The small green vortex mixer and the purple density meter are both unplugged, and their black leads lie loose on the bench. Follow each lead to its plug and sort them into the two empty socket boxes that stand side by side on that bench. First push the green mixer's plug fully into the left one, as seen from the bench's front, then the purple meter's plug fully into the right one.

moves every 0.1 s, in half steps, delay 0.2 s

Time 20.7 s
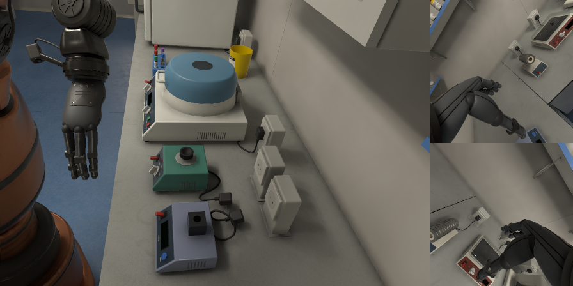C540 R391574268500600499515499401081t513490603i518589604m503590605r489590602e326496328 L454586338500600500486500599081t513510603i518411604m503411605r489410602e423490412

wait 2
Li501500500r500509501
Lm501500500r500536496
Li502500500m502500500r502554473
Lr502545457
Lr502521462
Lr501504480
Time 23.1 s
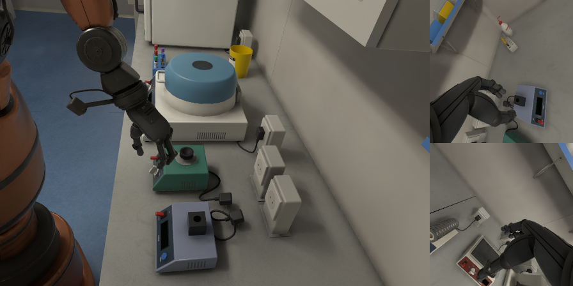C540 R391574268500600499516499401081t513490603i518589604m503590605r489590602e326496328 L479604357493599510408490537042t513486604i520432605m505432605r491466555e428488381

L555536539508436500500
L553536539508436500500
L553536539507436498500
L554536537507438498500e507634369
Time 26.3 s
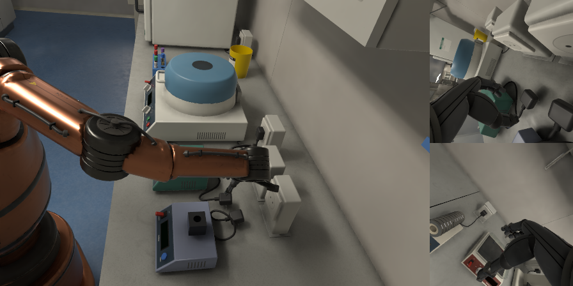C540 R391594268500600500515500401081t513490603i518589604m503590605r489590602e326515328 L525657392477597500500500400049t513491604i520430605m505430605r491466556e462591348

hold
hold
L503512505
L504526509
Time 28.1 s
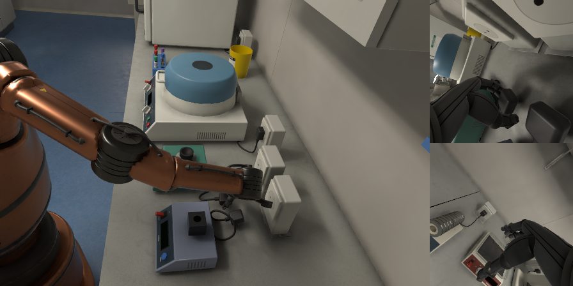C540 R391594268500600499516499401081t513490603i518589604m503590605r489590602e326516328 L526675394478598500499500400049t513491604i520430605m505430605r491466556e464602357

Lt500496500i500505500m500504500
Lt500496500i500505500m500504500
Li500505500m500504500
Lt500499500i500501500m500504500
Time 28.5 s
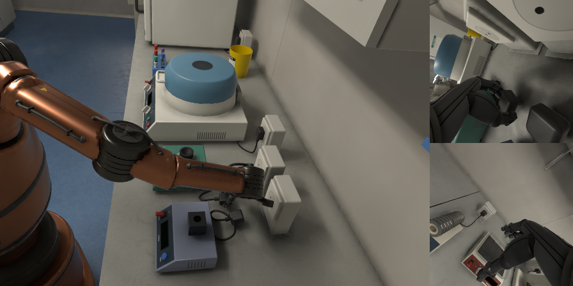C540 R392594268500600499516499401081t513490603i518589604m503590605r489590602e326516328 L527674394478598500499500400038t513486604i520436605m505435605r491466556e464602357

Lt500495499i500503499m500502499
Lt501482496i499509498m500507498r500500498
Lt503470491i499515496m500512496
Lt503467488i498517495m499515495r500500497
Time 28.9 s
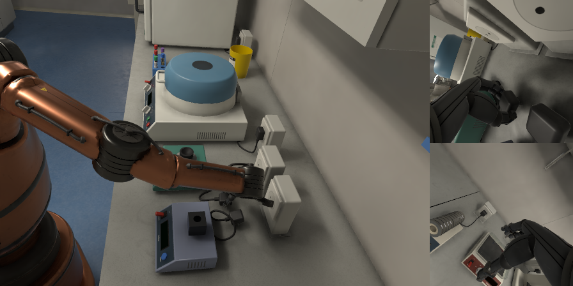C540 R391594268500600499516499401081t513490603i518589604m503590605r489590602e326516328 L527674394478598500499500400034t513485604i520438605m505439605r491466556e464602357

L499498502501500498500i498518495m499516495
L499490502501498490500t503468488m499516494r500500498
L501478502500498479500i498519495r500500498
L501462504501498467500r500500498e468476426
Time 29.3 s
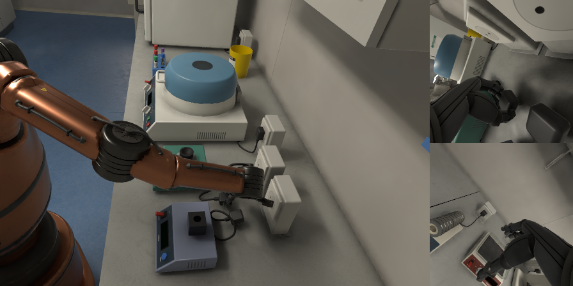C540 R392594268500600499516499401081t513490603i518589604m503590605r489590602e326516328 L527674394478598500500500400030t513482604i520439605m505439605r491466553e464602357

L499452510503496455500
L500454515505496447500r500500498
L503460518506494445500
L508472523504494445500
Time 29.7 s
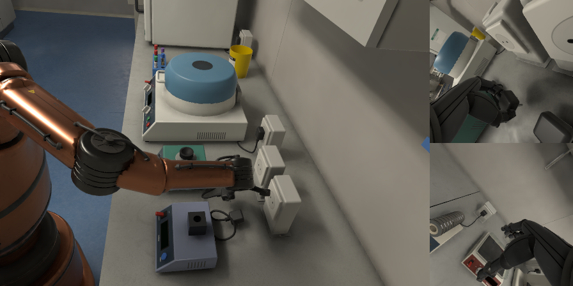C540 R391594268500600500516500401081t513490603i518589604m503590605r489590602e326516328 L528667395501600501502501400030t513482604i519440605m505439605r491466551e458597343

L511480526504496445500r500499498
L514488531506496445500e473528479
L516492532506494445500
L518496532504494445500
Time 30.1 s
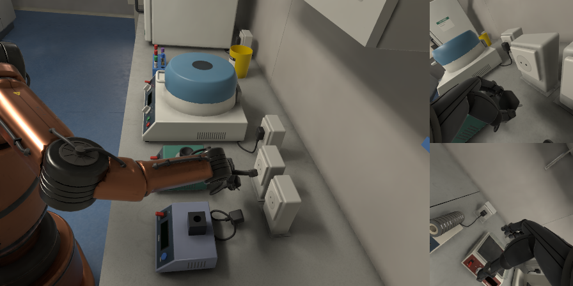C540 R392594268500600499516499401081t513490603i518589604m503590605r489590602e326516328 L530661400541591505506503400030t513482604i519440605m505440604r491466549e451595333

L516500532504496445500m500515495r500499499
L515502534505496447500
L516502532506496452500
L512502522504496464500
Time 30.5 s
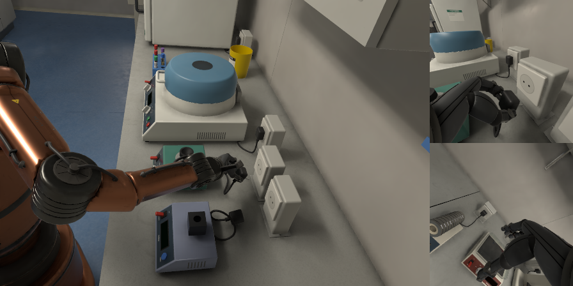C540 R392594268500600500516500401081t513490603i518589604m503590605r489590602e326516328 L535659407573567510512503401030t514482604i519440605m505440604r491465548e447603332

L507502512501498475500
L504500507500498485500
L501500504
Lt500467487m500514495
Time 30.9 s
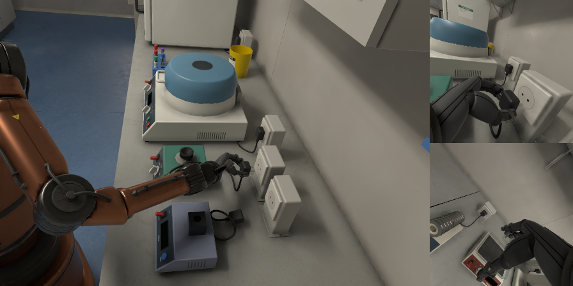C540 R392594268500600500516500401081t513490603i518589604m503590605r489590602e326516328 L538658412589544514515502401030t514482605i519440605m505440605r491464547e441621336

hold
L500498500502502501500
L502498501
L505498504504502499500
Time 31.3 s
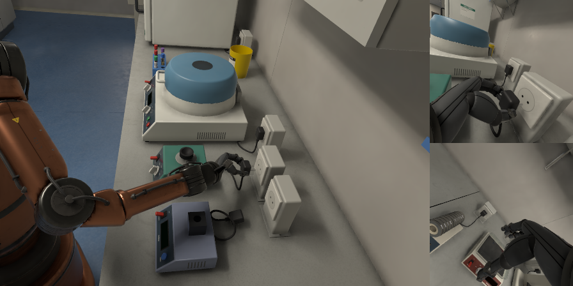C540 R392594268500600500516499401081t513490603i518589604m503590605r489590602e326516328 L539659413590542515516501401030t514482604i519440605m505440605r491464547e440623338

L507498504505504497500e502506509
L507498504505504497500e505500506
L507498504505504497500e502506507
L505500504504504499500e499512510
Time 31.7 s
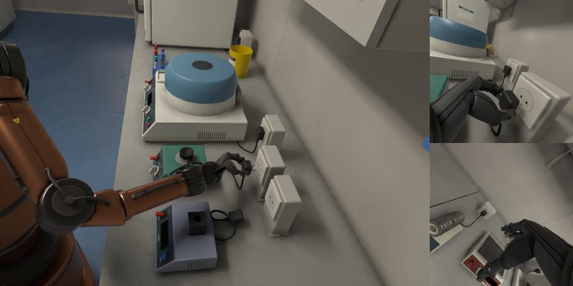C540 R392594268500600500516500401081t513490603i518589604m503590605r489590602e326516328 L540658413590541514514504401030t513482604i519440605m505440605r491464547e440624339

L508498502e500508508
L510498503e504504509
L510498503e506502508
L512498503e506500508
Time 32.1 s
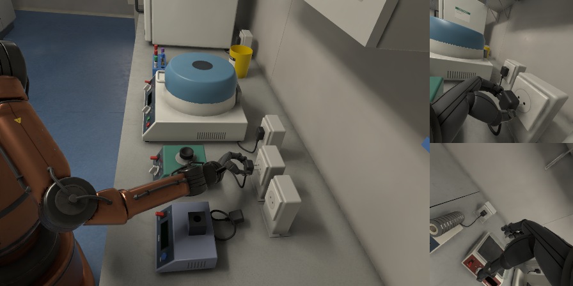C540 R392594268500600499516499401081t513490603i518589604m503590605r489590602e326516328 L541658413591540513511506401030t513482604i519440605m505440605r491464547e440625340

L512500501e506504508
L512498501e505506510
L514498502e505506512
L516498503e506506514
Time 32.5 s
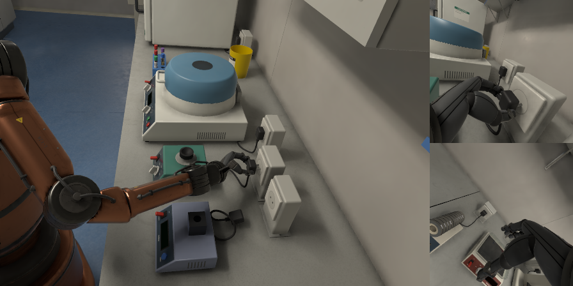C540 R391594268500600500516500401081t513490603i518589604m503590605r489590602e326516328 L543658414591540513511506401030t513482604i519440605m505440605r491464547e442626342

L516500503e507504512
L516500503e509502513
L518498503e509502513
L520500504e510504515
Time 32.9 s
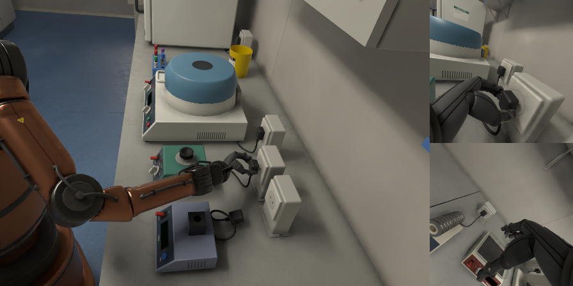C540 R391594268500600500516499401081t513490603i518589604m503590605r489590602e326516328 L545658414591540513511506401030t513482604i519440605m505440605r491464547e443626344

L524500503e510504515
L526500503t504467488i499517495e511506520
L529500502e510508522
L530500503e510510524
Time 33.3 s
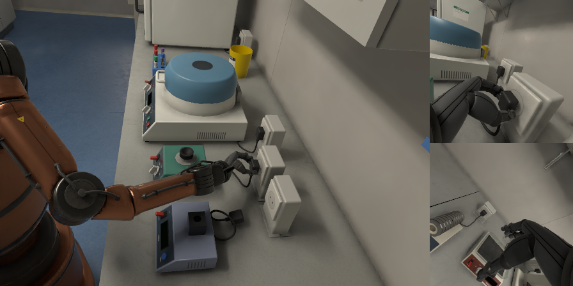C540 R391594268500600500516500401081t513490603i518589604m503590605r489590602e326516328 L546658414591540513512506401030t512483604i519440605m505441604r491464547e444626345

L504502501500500500500
hold
hold
L506500502502502499500
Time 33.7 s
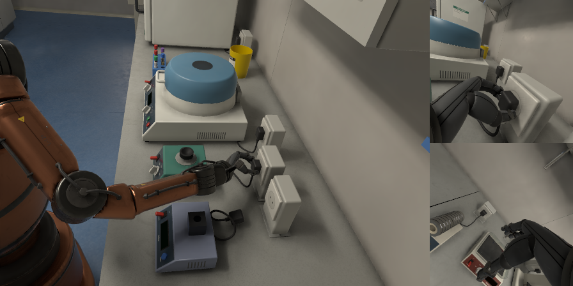C540 R391594268500600500516500401081t513490603i518589604m503590605r489590602e326516328 L547658414591540513512505401030t513483604i519440605m505441604r491464547e444626345

hold
R504498501
hold
L502500501
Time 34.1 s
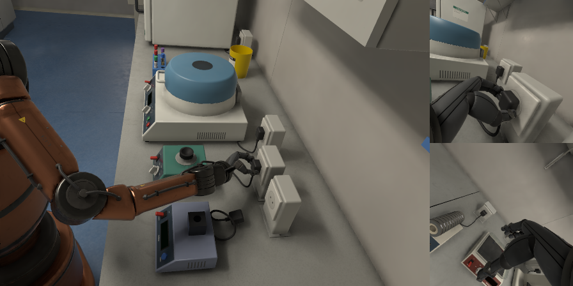C540 R391594268500600500516499401081t513490603i518589604m503590605r489590602e326516328 L547658415591539513511506401030t514483604i519441605m505441604r491464547e444626345

R501500502 L496498499
hold
hold
hold
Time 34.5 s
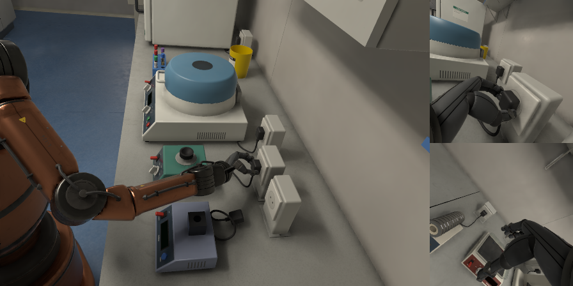C540 R392594268500600500516500401081t513490603i518589604m503590605r489590602e326516328 L547658414591539513511506401030t514483604i519440605m505441604r491464547e444626344

L498500501
Lt501471491i499515496m500512496
Lt500487498i500506499m500505499
Lt500501500i500499500m500499500
L498498499t500503500i500497500m500497500
Lt500504500i499495500m500495500
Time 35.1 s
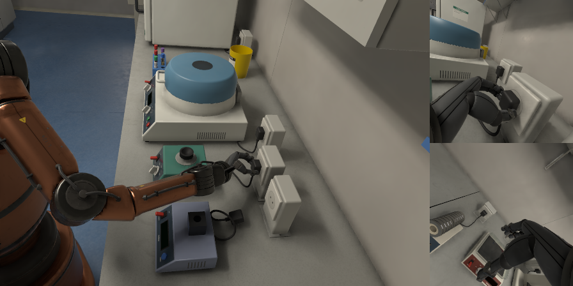C540 R392594268500600499515499401081t513490603i518589604m503590605r489590602e326516328 L547658414591539513511506401031t515484605i519440605m505441605r491464547e444626344

Lt499508499i500491500m500491500r500501503
Lt498505500i501494500m500493500r500502505
Lt498502500m500496500r500502506
Lr500501505
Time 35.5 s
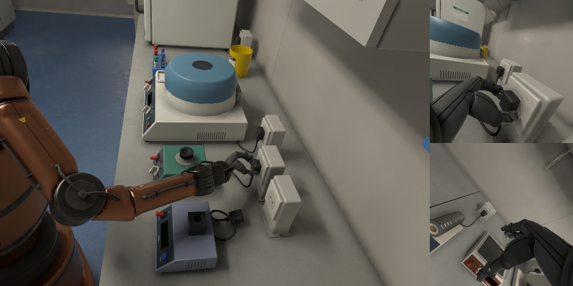C540 R392594268500600499516499401081t513490603i518589604m503590605r489590602e326516328 L547658414591539513511506401041t515488605i519434606m505435605r491464547e443626344

L488494499r500500504
L471484498
L454468495505504506500
L438458490511510514500
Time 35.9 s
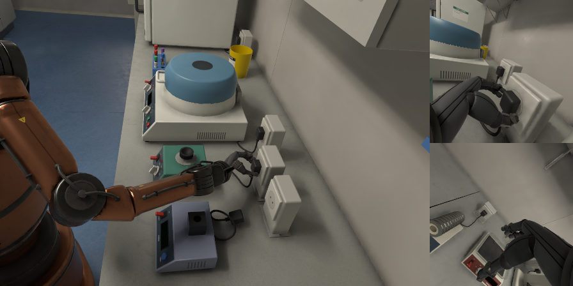C540 R392594268500600499516499401081t513490603i518589604m503590605r489590602e326516328 L546658414591539513511506401047t513491605i520431605m505431605r491466554e443625343

L445462482517520526500e534346456
L469470478524528538500e527378485
L485470481527534543500e525392501
L489470480525540543500
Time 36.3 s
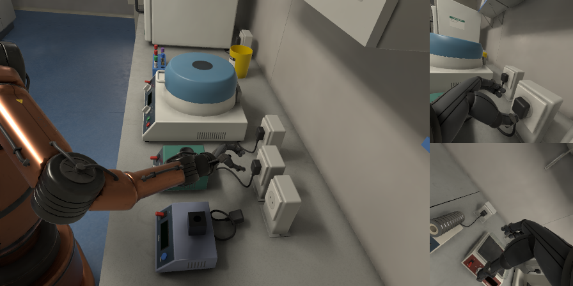C540 R392594268500600500516500401081t513490603i518589604m503590605r489590602e326516328 L535651411587548509502514401047t513491605i520431605m505431605r491466555e448600332

L489472480523544542500
L489472482522546540500
L490476483519548535500
L493478481516552532500e517428540
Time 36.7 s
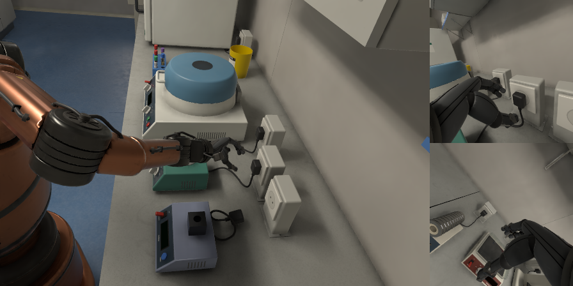C540 R392594268500600500515500401081t513490603i518589604m503590605r489590602e326516328 L531646406569573497467527410047t513490605i520431605m505431605r491466555e454577334

L495482482514556529500e516436544
L495486482513556527500e517446549
L497492480512558524500e518460547
L501496482510560522500e519474547
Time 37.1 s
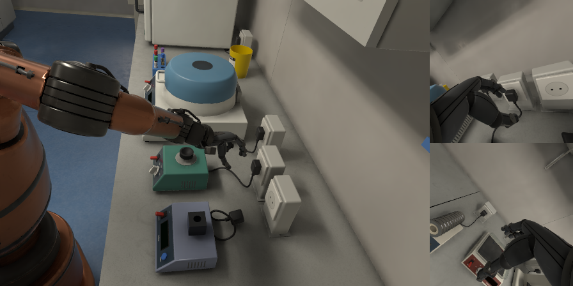C540 R392594268500600500516500401081t513490603i518589604m503590605r489590602e326516328 L529642401546588485430525433047t513490605i520431605m505431605r491466555e457562342

L501500482509560519500e521490544
L501500482506562514500e520500539
L501500482507562510500e521512535
L501502482507562510500e520516533
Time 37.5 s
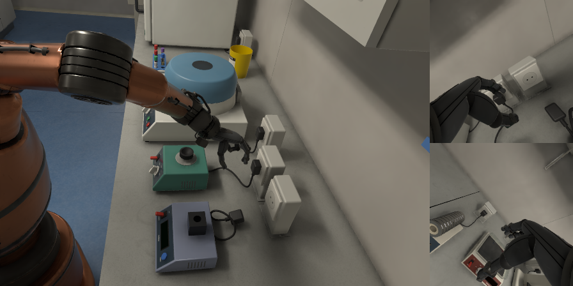C540 R392594268500600500516499401081t513490603i518589604m503590605r489590602e326516328 L528641396522595477405515472047t513490605i520431605m505431605r491466555e461556352

L504508480506562508500e520526531
L504512478507564504500e522534531
L506516479508564502500e521540529
L508518479506562500500
